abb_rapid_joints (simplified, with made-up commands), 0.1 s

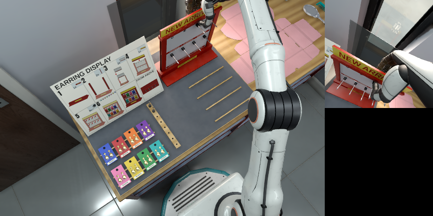R joints 32 40 55 8 67 -55, 765 -311 301, 0 10 -99, 100 -3 0, 41, tips 25 31 161, 32 92 176, 6 95 177, -17 100 172, -39 134 153. Torso joints 572. Base. Camera 259 200 1096, 30 -20 -93, -56 -83 0
MoveAbsJ [31.9,40.1,55.0,8.4,66.6,-55.5], v10, fine, tool0;
g_MoveTo 41.1;
Set_thumb [24.7,31.1,161.1];
Set_index [31.9,92.1,175.8];
Set_middle [5.6,95.0,176.8];
Set_ring [-16.5,99.8,172.1];
Set_little [-39.4,133.6,152.5];
Set_torso [572.5];
Set_base [0.0,0.0,0.0];

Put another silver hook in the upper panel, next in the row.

MoveAbsJ [30.3,38.1,52.6,4.8,70.1,-56.5], v300, fine, tool0;
g_MoveTo 41.7;
Set_thumb [24.6,31.8,161.4];
Set_index [31.0,93.6,176.8];
Set_middle [5.6,95.0,177.8];
Set_ring [-17.0,99.9,172.1];
Set_little [-39.2,133.6,152.6];
Set_base [0.1,-0.1,0.0];
